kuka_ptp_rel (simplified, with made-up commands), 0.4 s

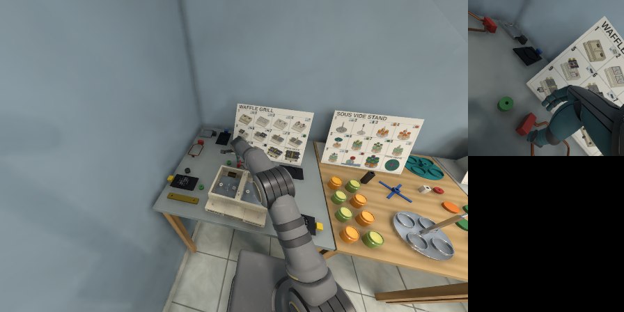R joints -34 55 -8 62 -23 33 47, 621 276 65, 0 0 -100, 100 1 0, 50, tips 13 8 105, 20 70 106, 5 70 106. Torso joints 580. Base. Camera 19 177 694, 69 15 -71, 21 -98 0

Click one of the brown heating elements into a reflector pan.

PTP_REL {A1 -0.50, A2 3.02, A3 -1.00, A4 -0.30, A5 -0.07, A6 -2.40, A7 2.01}
GRIP(49.9)
